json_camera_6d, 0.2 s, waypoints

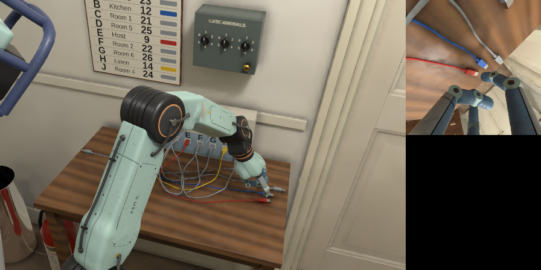R 185 176 1150, 39 76 51, 92 -30 -25, 34, tips 0 26 111, 21 12 147, -22 13 147. Base. Camera 843, 6 -82 -57
{"arm": {"position": [0.185, 0.176, 1.150], "rotation": [0.038, -0.569, 0.821, 0.918, -0.304, -0.253], "gripper": 0.034, "thumb": [0.000, 0.026, 0.111], "index": [0.021, 0.012, 0.147], "middle": [-0.022, 0.013, 0.147]}, "base": [0.000, 0.000, 0.000]}

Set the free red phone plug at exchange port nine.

{"arm": {"position": [0.184, 0.188, 1.154], "rotation": [0.031, -0.569, 0.821, 0.917, -0.311, -0.250], "gripper": 0.035, "thumb": [0.000, 0.026, 0.111], "index": [0.021, 0.012, 0.147], "middle": [-0.022, 0.013, 0.147]}, "base": [-0.001, 0.000, 0.000]}
